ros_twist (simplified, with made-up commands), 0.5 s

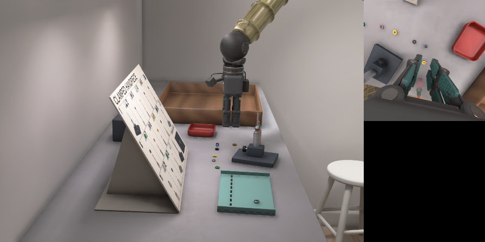R 622 -456 85, 0 -1 -100, -24 -97 1, 23. Camera 1080 918 497, -21 -94 -28, -98 21 2

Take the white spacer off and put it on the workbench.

twist: {linear: {x: -0.012, y: 0.107, z: 0.166}, angular: {x: 0.00, y: 0.00, z: 0.00}}
gripper: {position: 0.023}
